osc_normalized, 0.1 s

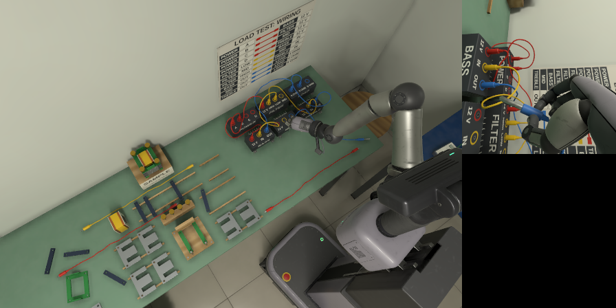R 523 -190 159, 59 -29 -75, 71 63 32, 2, tips 15 27 91, 16 46 92, 5 38 53, -8 36 47. Base. Camera 224 442 1329, 28 -28 -92, -68 -73 1

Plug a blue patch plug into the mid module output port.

[0.058, -0.083, 0.003, -0.085, -0.045, 0.056, 1.00, 0.000, 0.000, 0.000, 0.000, 0.000, 0.000, 0.000, 0.000, 0.000, 0.000, 0.000, 0.000, 0.000, 0.000, 0.000]
